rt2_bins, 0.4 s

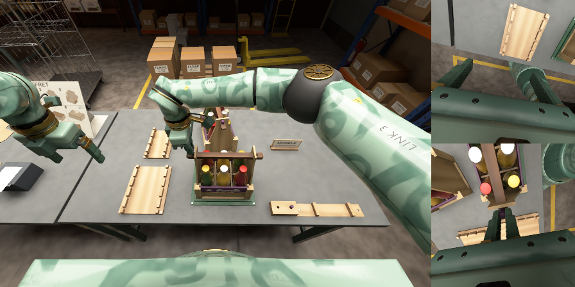R 430 84 257, 0 -11 -99, -100 1 0, 10. L 358 382 310, 0 0 -100, 0 -100 0, 110. Base. Head 0 52. Camera 106 0 693, 62 0 -78, 0 -100 0

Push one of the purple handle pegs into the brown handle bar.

0 129 128 123 134 128 128 254 128 128 128 128 128 128 0 128 128 128 128 128
